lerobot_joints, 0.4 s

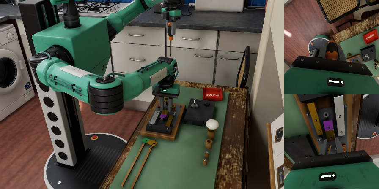R joints 96 28 -100 109 93 -81 -12, 516 -63 809, 0 1 -100, -100 -4 0, 24. L joints 129 73 -101 121 113 -106 104, 422 367 1022, 1 -1 -100, 81 -59 1, 31. Torso joints 479. Base. Camera 785 -1013 1469, -32 80 -51, 94 35 -5
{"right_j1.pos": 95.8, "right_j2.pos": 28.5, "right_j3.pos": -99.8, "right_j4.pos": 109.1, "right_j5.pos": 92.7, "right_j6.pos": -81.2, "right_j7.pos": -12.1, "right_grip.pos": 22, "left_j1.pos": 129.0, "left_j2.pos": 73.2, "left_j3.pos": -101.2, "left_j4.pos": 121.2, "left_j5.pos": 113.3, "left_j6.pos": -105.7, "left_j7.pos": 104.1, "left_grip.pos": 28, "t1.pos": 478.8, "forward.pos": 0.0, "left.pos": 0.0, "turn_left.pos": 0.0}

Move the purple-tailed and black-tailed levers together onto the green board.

{"right_j1.pos": 98.3, "right_j2.pos": 25.1, "right_j3.pos": -98.3, "right_j4.pos": 106.5, "right_j5.pos": 95.9, "right_j6.pos": -83.0, "right_j7.pos": -11.5, "right_grip.pos": 0, "left_j1.pos": 128.9, "left_j2.pos": 73.3, "left_j3.pos": -101.3, "left_j4.pos": 121.2, "left_j5.pos": 113.2, "left_j6.pos": -105.7, "left_j7.pos": 104.0, "left_grip.pos": 0, "t1.pos": 479.7, "forward.pos": -0.1, "left.pos": 0.0, "turn_left.pos": 0.0}
